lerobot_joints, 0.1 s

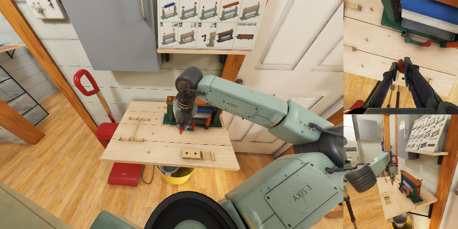R joints 51 103 -70 129 -74 92 49, 586 116 126, 11 8 -99, 53 -85 -1, 16. Torso joints 605. Base. Head 21 43. Camera 233 30 539, 68 26 -69, 36 -93 0
{"j1.pos": 50.8, "j2.pos": 102.5, "j3.pos": -70.4, "j4.pos": 128.5, "j5.pos": -73.6, "j6.pos": 91.5, "j7.pos": 48.9, "grip.pos": 13, "t1.pos": 605.0, "forward.pos": 0.0, "left.pos": 0.0, "turn_left.pos": 0.0, "pan.pos": 21.1, "tilt.pos": 43.4}

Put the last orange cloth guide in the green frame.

{"j1.pos": 42.9, "j2.pos": 106.9, "j3.pos": -76.1, "j4.pos": 119.1, "j5.pos": -76.9, "j6.pos": 89.5, "j7.pos": 63.2, "grip.pos": 8, "t1.pos": 604.9, "forward.pos": 0.0, "left.pos": -0.1, "turn_left.pos": 0.0, "pan.pos": 21.0, "tilt.pos": 43.3}
